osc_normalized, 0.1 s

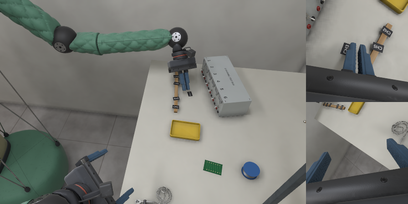R 734 -462 165, 47 67 -58, 55 -73 -40, 110. L 993 -36 39, 15 -66 -73, -98 -21 -1, 6. Camera 818 -723 726, 3 66 -75, 100 -5 0

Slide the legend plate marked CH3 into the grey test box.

[0.000, 0.000, 0.000, 0.000, 0.000, 0.000, -1.00, 0.000, 0.000, 0.000, 0.000, 0.000, 0.000, 0.94]
